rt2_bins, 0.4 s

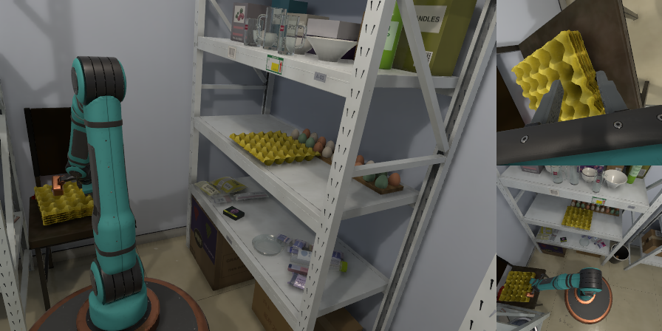R 591 155 650, 54 -10 -84, -84 -18 -51, 46. Base. Camera -827 -140 1410, 89 -24 -39, -22 -97 10

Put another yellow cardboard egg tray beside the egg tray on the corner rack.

0 133 176 106 128 127 158 148 128 128 128
